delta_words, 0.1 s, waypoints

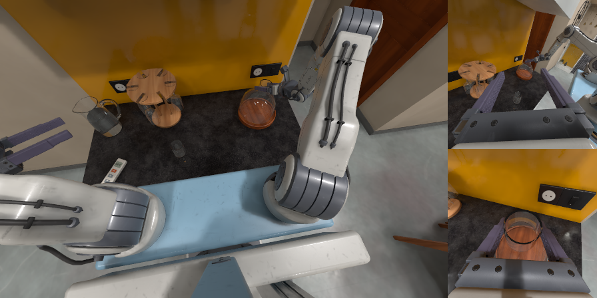R 199 609 667, -44 55 71, 89 13 44, 67. L -373 317 213, 68 16 71, 72 -32 -62, 80. Camera 1610, 0 89 45, 100 0 0

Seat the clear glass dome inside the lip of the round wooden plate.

R right 5 down 7 away 2 tipaway 0 close 10 L right 0
